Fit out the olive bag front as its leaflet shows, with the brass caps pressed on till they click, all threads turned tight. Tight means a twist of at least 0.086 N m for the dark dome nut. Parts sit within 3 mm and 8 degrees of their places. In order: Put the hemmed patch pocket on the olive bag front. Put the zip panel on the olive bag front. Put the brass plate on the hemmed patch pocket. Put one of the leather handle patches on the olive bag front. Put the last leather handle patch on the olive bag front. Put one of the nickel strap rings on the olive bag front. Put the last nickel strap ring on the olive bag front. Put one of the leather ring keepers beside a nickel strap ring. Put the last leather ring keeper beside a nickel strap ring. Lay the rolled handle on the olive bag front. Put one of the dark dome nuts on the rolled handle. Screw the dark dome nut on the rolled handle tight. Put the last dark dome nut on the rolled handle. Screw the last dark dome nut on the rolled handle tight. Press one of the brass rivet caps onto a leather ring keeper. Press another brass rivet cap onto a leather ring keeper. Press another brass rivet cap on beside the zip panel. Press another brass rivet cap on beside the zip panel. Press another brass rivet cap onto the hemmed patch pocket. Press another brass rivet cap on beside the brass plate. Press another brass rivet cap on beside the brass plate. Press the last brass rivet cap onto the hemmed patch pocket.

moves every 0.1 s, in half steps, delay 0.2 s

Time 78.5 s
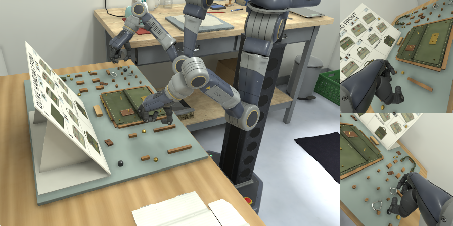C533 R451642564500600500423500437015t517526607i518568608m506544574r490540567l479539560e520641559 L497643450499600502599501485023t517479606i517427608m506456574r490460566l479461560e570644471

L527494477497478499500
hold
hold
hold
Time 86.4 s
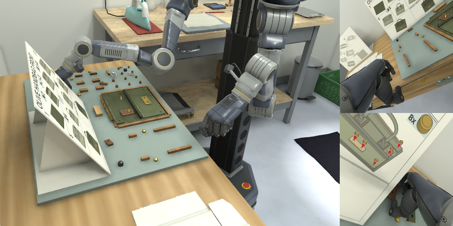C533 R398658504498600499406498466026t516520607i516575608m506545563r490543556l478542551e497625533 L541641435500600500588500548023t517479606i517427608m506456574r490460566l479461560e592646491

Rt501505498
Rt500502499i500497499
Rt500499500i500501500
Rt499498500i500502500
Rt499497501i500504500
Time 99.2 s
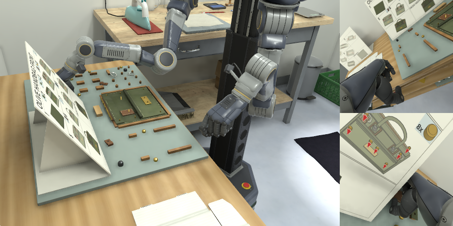C533 R401658503499600500406499467018t516524607i517568608m506545563r490542556l478541551e499624531 L541641435500600500588500548023t517479606i517427608m506456574r490460566l479461560e592646491

Rt500497500i500502500
Rt500496501i500504500
Rt500498500i500505500m500499502r500499502l500500501
Rm500499506r500499504
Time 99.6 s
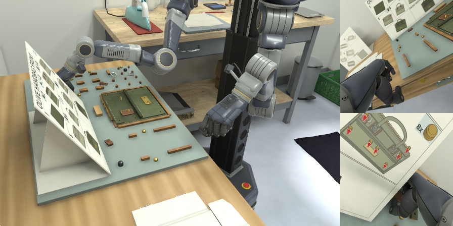C533 R401658503499600500406499467019t516523607i517569608m506545563r490542556l478541551e499624531 L541641435500600500588500548023t517479606i517427608m506456574r490460566l479461560e592646491

Ri499501499l501498505
Rm500500506r500499506l500499503
Rt500500499m500500506
Rr500499505l500500502
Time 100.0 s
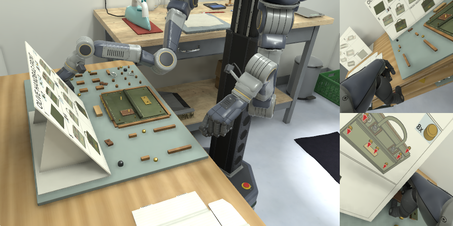C533 R401658503499600500406499467023t516521607i517573608m506544568r490541559l478541553e499624531 L541641435500600500588500548023t517479606i517427608m506456574r490460566l479461560e592646491

Rm500500503r500500502
Rr500500502
Rt500497500i500503500m500500501l500500502
hold
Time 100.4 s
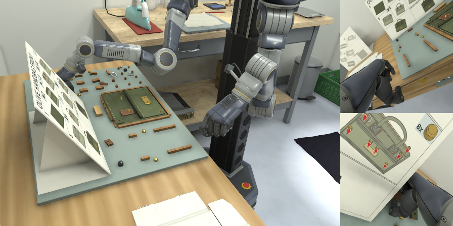C533 R401658503499600500406499467022t516521606i517573607m506544573r490540565l478540556e499624531 L541641435500600500588500548023t517479606i517427608m506456574r490460566l479461560e592646491

R501496502
R501488502l501499502
R502480504
R503478505499498498500
R503480507499496498500
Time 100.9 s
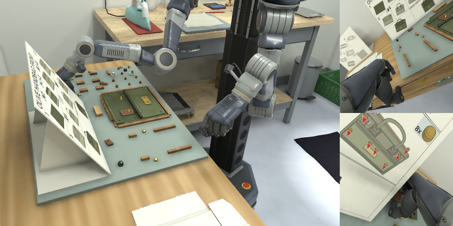C533 R401657503499600500406499467027t516518606i517575607m506544574r490540566l478540559e498624531 L541641435500600500588500548023t517479606i517427608m506456574r490460566l479461560e592646491

R502486510500496500500
R502492510500494500500
R503496507
R502498504
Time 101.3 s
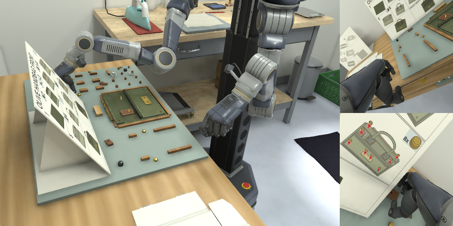C533 R402653504500600500406500465027t516518606i517576607m506544574r490540566l479539560e498623531 L541641435500600500588500548023t517479606i517427608m506456574r490460566l479461560e592646491

hold
hold
R501506497501502502500
R501514493499502503500
R501520493499502503500
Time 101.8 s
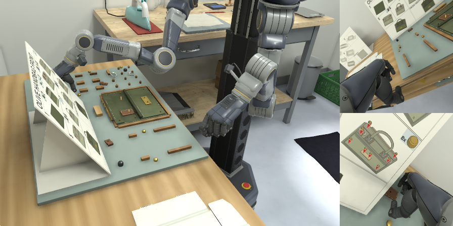C533 R402653505500600500407500463027t516518606i517576607m506544574r490540566l479539560e498623531 L541641435500600500588500548023t517479606i517427608m506456574r490460566l479461560e592646491

R500522496499502503500
R501518497499502503500
R500512500
R501506502
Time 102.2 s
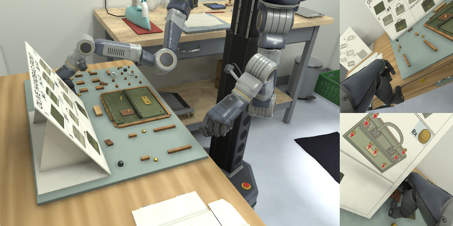C533 R402656503499600500407499464027t516518606i517576607m506544574r490540566l479539560e499625532 L541641435500600500588500548023t517479606i517427608m506456574r490460566l479461560e592646491

hold
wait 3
Rt500504500i500495500
hold
Ri500495500
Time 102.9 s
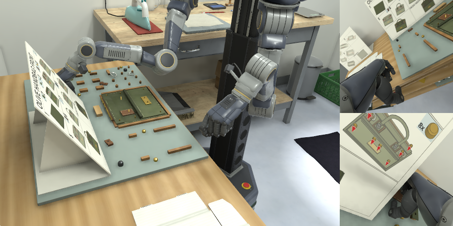C533 R402658503498600499406498465027t516518606i517576607m506544574r490540566l479539560e499626533 L541641435500600500588500548023t517479606i517427608m506456574r490460566l479461560e592646491

Rt501503500i501495500
Ri501495500
Rt500499500i500495500
Rt500499500i499500500
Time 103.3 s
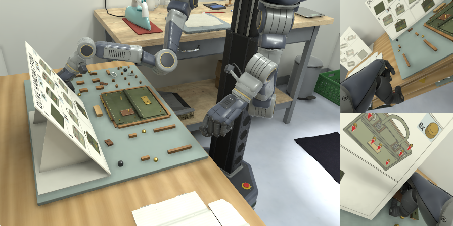C533 R402658503498600499406498465020t516521606i517570607m506544574r490540566l479539560e499626533 L541641435500600500588500548023t517479606i517427608m506456574r490460566l479461560e592646491

Rt500503500i500498499m500500499r500500499l500500499
Ri500498499m500500497r500500497l500500498
Rt500504500i500496499l500500497
Rt500503499i501495499m500500497r500500497
Rt500503499i501495498m500500497r499500497l500501498
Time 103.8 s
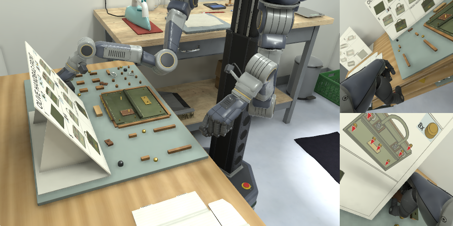C533 R402658503498600499406498465018t517523607i517568608m506544572r490540564l479539559e499626533 L541641435500600500588500548023t517479606i517427608m506456574r490460566l479461560e592646491

Rt500504499i501494498m500500497l501501498
R501502502t500504498i501493497m500500497r500501498l501501498
hold
R501500502t500506498i501492497m500500497r500501498l500500498
R501494502
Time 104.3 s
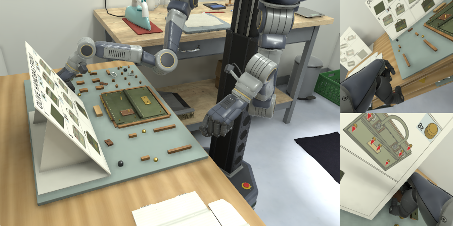C533 R402658503498600499406498465017t517524607i517568608m506544568r490541561l479540555e499626533 L541641435500600500588500548023t517479606i517427608m506456574r490460566l479461560e592646491

R501486502t500507497i502491496m500500497r500501497l500500498
R501476502
R501470502
R500468504m500501498r499501498l500501499
